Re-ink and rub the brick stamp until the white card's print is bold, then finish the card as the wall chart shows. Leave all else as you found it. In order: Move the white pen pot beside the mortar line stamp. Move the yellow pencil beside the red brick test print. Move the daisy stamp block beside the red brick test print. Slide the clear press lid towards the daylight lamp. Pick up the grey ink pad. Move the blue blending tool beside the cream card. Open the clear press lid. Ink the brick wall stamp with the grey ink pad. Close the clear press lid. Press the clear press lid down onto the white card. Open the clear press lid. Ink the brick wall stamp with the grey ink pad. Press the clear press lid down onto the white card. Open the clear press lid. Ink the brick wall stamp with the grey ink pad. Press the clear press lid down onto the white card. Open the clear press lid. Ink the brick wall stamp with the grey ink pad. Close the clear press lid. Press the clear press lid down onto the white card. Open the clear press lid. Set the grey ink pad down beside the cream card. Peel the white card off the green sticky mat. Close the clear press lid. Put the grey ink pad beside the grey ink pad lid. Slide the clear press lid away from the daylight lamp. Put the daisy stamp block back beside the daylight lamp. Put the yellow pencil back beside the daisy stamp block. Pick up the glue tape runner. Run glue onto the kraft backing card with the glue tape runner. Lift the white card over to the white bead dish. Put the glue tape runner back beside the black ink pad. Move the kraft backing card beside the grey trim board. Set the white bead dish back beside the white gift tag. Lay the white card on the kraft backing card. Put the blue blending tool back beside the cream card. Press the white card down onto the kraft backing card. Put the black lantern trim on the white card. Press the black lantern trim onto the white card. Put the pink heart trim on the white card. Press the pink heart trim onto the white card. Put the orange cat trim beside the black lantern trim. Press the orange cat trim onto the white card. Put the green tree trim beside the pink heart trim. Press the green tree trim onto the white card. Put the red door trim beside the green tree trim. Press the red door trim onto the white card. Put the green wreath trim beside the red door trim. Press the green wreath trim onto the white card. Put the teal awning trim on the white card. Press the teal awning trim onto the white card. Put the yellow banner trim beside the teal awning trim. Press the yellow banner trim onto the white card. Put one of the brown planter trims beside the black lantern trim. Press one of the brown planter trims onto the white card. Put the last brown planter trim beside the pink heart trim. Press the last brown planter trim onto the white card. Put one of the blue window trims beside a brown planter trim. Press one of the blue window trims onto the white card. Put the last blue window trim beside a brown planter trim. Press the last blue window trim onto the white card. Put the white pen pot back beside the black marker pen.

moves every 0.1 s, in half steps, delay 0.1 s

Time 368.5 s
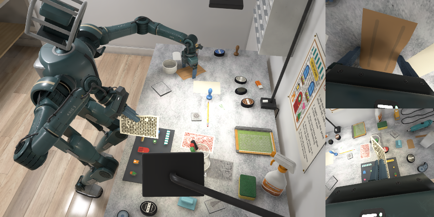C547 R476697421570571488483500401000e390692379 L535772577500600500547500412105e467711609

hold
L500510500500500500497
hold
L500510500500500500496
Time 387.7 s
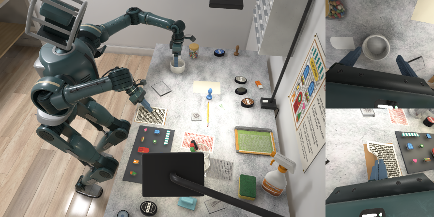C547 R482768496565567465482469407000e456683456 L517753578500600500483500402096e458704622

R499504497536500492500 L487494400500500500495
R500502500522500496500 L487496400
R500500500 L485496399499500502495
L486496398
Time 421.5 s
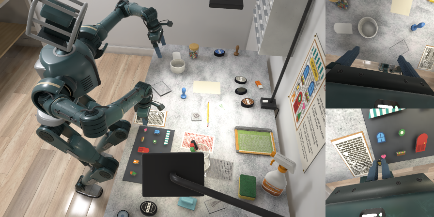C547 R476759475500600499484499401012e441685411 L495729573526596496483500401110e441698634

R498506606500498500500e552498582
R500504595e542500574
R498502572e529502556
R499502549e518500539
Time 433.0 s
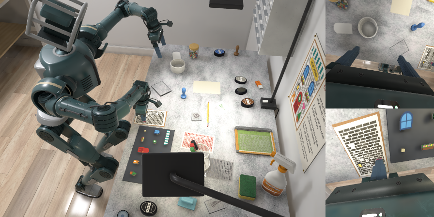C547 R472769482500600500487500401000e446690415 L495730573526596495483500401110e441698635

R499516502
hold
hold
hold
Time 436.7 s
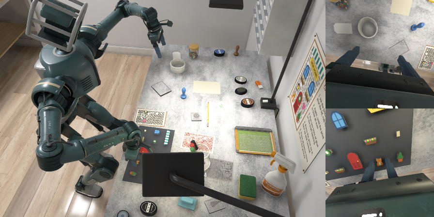C547 R467768419500600500481500402031e404697382 L496730573526596495483500401110e441698634

hold
R500500500500500500482
hold
hold
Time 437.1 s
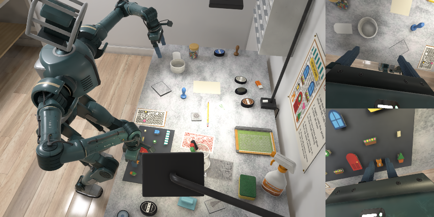C547 R467769419500600500481500402023e404696382 L495730573526596495483500401110e441697635

hold
hold
hold
R500472500500500500495
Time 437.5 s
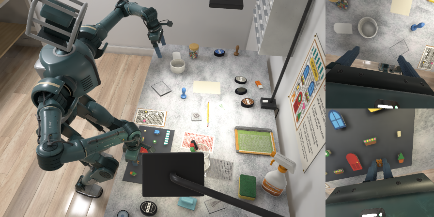C547 R467769419500600500481500402017e404696382 L495730573526596495483500401110e441697635

R500446504
R500440530
R499452561502498501500
R502474587e550470524
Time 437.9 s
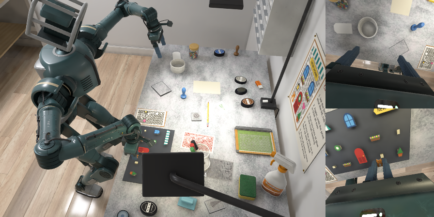C547 R467758425500600500482500402017e405693383 L495730573526596495483500401110e441697635

R502494603500498500500
R501506609
R499506608500498500500
R499506608e577478552
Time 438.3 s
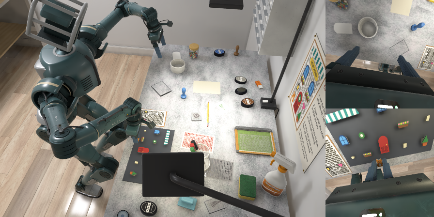C547 R467757448500600499483499401017e420688391 L495730573526596496483500401110e441697635

R501506609500498500500e577480559
R501506609e575482567
R502506607502498501500e573488572
R502504607e568490577
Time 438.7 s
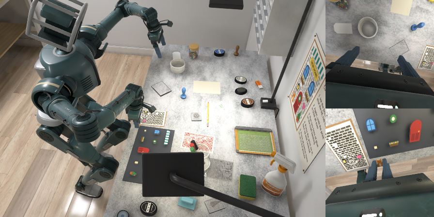C547 R467759471500600499484499401017e436684405 L496730573526596496483500401110e441697635

R500504606501498498500e562494583
R500506602501498498500e555496584
R501504591e545500578
R501502571502498501500e532502560
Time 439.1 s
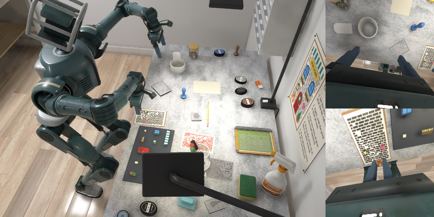C547 R466760492500600499485499401017e448683422 L496730573526596496483500401110e441697635

R500502547
R501502523
hold
hold
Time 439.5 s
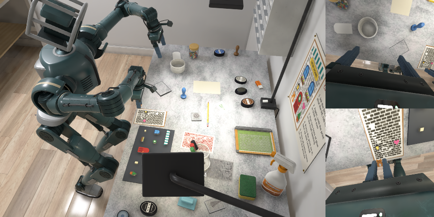C547 R466760499499600500486500401017e450684428 L496730573526596495483500401110e441697635

hold
hold
R499520502
R499538502499500497500
R500544500
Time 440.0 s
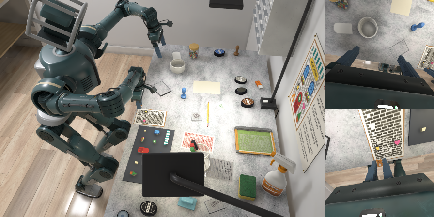C547 R466764499500600500486500401017e451686429 L495730573526596495483500401110e441697635

R500536500
R500528500
R500524500500500500510
R500514500500500500509
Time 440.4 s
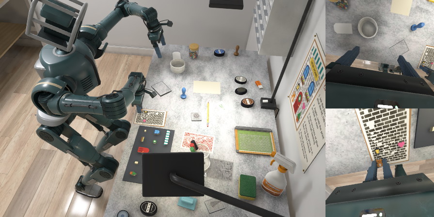C547 R466771499500600500486500401020e453689429 L495730573526596495483500401110e441697635

hold
hold
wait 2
R500492500e498490504
R500486500
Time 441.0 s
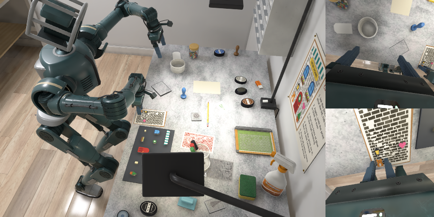C547 R466771499500600500486500401026e453689430 L496730573526596495483500401110e441697635

R500486500
R500488500
hold
hold
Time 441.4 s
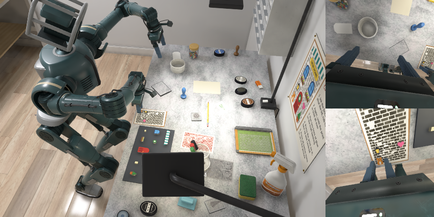C547 R466768499500600500486500401026e452687429 L495730573526596495483500401110e441697635

hold
R500500500500500500474
hold
hold
hold
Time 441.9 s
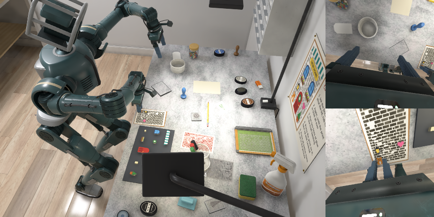C547 R466768499500600500486500401008e452687429 L495730573526596495483500401110e441697635

hold
hold
R500504500
R500510500
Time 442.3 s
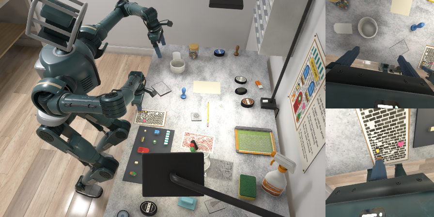C547 R466768499500600500486500401000e452687429 L495730573526596495483500401110e441697635

R500516500
R500516500
R500512500
hold
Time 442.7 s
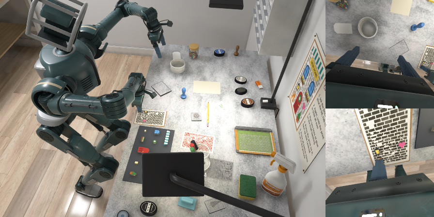C547 R466770499501600500486500401000e453689430 L495729573526596495483500401110e441697635

hold
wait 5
R500482500
R501454494500500500534
R501438469e474464464
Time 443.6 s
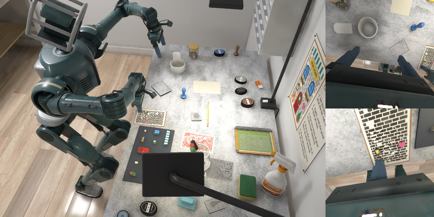C547 R466768499500600500486500401000e452687429 L496730573526597495483500401110e441697635

R497446437e460466438
R496468410e450484419
R496488396e443500411
R497496390499502502500e437506410
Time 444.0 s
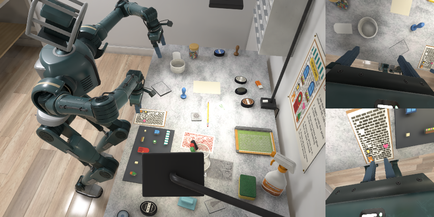C547 R466759484501600500486500401033e442683413 L495730573526596495483500401110e441698635

R496496387e431510416
R496496387500502500500e423514419
R496496389500502500500e420516428
R497496390e420518437
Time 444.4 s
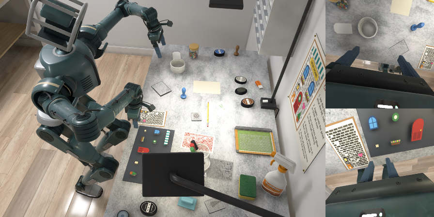C547 R466758460501600500485500401034e426686395 L496730573526596495483500401110e441697635

R497496390e420520446
R498496388500502500500e419522452
R496496387
R498496388
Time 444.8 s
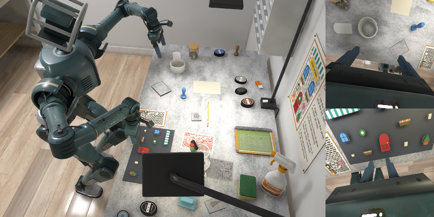C547 R465757437501600501484501401034e409691384 L495730573526596495483500401110e441697635

R497496390497502501500
R498496397
R499496404500502500500
R498498427e470510493
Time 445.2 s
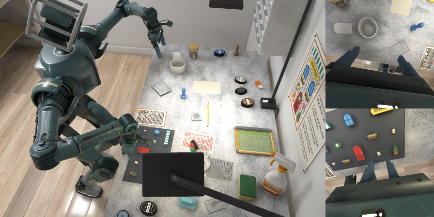C547 R465756414500600500483500402034e396696380 L495730573526596495483500401110e441697635

R498498452e481500497
R501498478
hold
hold
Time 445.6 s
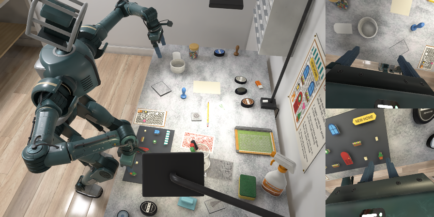C547 R465755405501600500482501402034e394696379 L495730573526596495483500401110e441697635

hold
R500500500
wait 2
R498522499500502500497
R498544499
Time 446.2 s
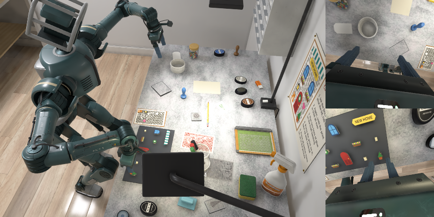C547 R465757405501600500482500402031e394697379 L495730573526596495483500401110e441697635

R498550499
R499544497499500502500
R500536500
R500528500
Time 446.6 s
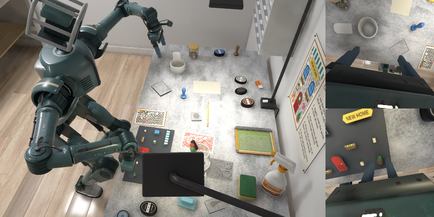C547 R465766405499600500481500402031e395699379 L495730573526596495483500401110e441697635

R500518500
R500506500
hold
R500500500500500500482
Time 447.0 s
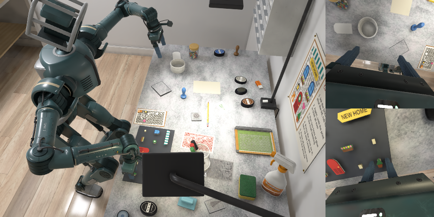C547 R465769405499600500481500402031e396699379 L496730573526596495483500401110e441697635

R500500500
hold
hold
hold
R500500500500500500495
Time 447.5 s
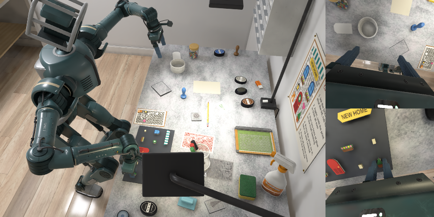C547 R465769405500600500481500402017e396699379 L495730573526596495483500401110e441697635

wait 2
R500472500
R502446505
R502438530
R500452559e520478506
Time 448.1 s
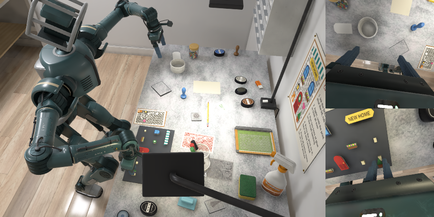C547 R465760407500600500481500402017e395698379 L495730573526596495483500401110e441697635

R501474584500498500500e535472512
R501494600
R502504607500498500500
R502506607
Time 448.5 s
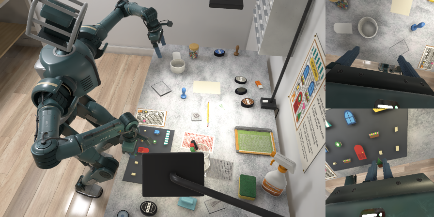C547 R465757430500600499483499401017e405692383 L495730573526596495483500401110e441697635

R500508606e571476533
R502506607502498501500e574474539
R502506607e578476548
R502506607501498498500e579480556
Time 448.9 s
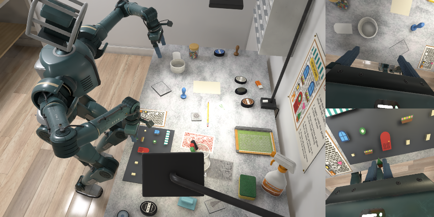C547 R465759450499600499484499401017e421687392 L495730573526596496483500401110e441697635

R502506607501498498500e578484562
R502504607e575488567
R502504598500498500500e567490570
R502504590e559494568
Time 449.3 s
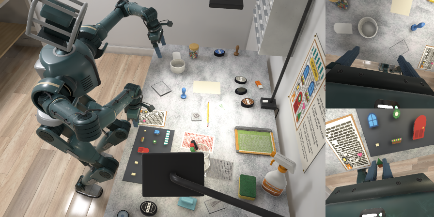C547 R465760472500600499485499401017e437684406 L496730573526597496483500401110e441697635

R502504569e543496555
R502504548e528498537
R501500523
R501500507
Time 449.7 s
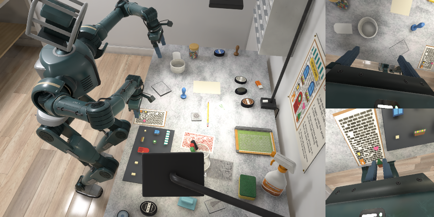C547 R465760483500600499485499401017e443683415 L495730573526597495483500401110e441697635

hold
hold
hold
R498520499500498500500
R499538497
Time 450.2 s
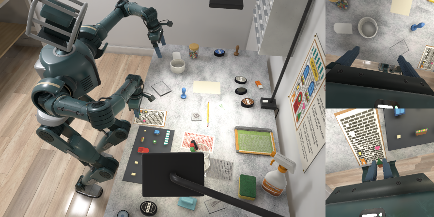C547 R465762483500600499486499401017e444684415 L495730573526596495483500401110e441697635

R498544499502498501500
R500534500
R500528500
R500522500501498498510
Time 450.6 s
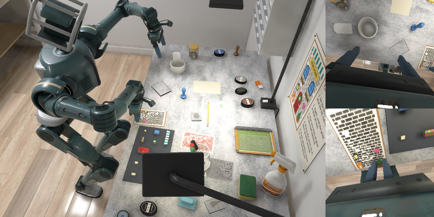C547 R465769483500600500487500401017e445689415 L495730573526596495483500401110e441697635

R500514500500500500509
hold
R500500500
hold
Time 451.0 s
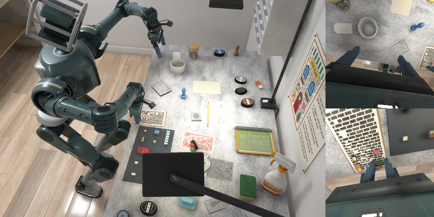C547 R465771483500600500487500401026e446690415 L495730573526596495483500401110e441697635

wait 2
R500494500
R500488500
R500484500e496482503
R500488500e497486501
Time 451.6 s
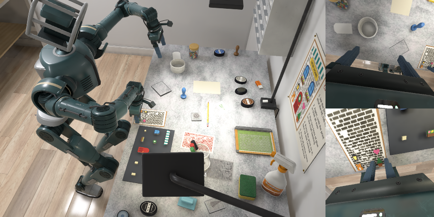C547 R465769483500600500487500401026e445688415 L496730573526596495483500401110e441697635

R500494500
R500498500
hold
R500500500500500500474
hold
